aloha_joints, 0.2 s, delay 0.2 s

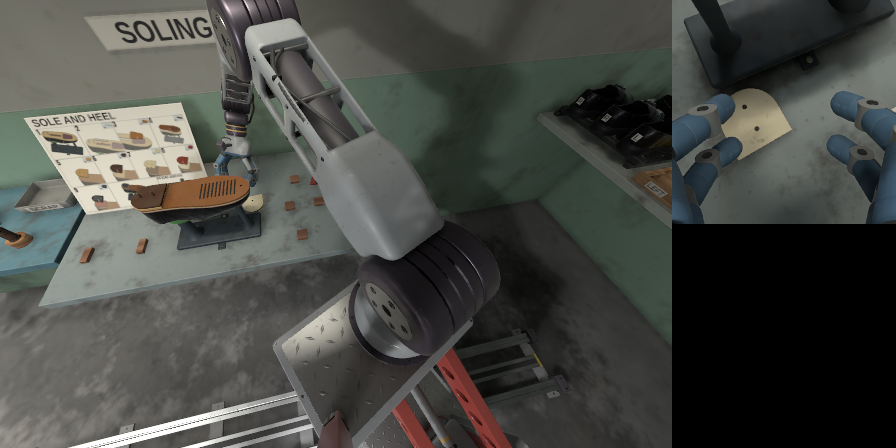R joints 1 62 70 27 71 -58, 876 94 93, -31 44 -84, 75 66 7, 68, tips 18 -43 147, 18 42 147, -18 42 147, -18 -42 147. Torso joints 466. Base. Camera 241 148 644, 45 -33 -83, -60 -80 0
[0.023, 1.089, 1.216, 0.475, 1.241, -1.019, 0.54, 0.018, -0.043, 0.147, 0.018, 0.042, 0.147, -0.018, 0.042, 0.147, -0.018, -0.042, 0.147, 0.466, 0.000, 0.000, 0.000]

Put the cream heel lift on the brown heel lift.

[-0.014, 1.149, 1.111, 0.315, 1.376, -1.168, 0.54, 0.018, -0.042, 0.147, 0.018, 0.042, 0.147, -0.018, 0.043, 0.147, -0.018, -0.042, 0.147, 0.466, 0.000, 0.000, 0.000]
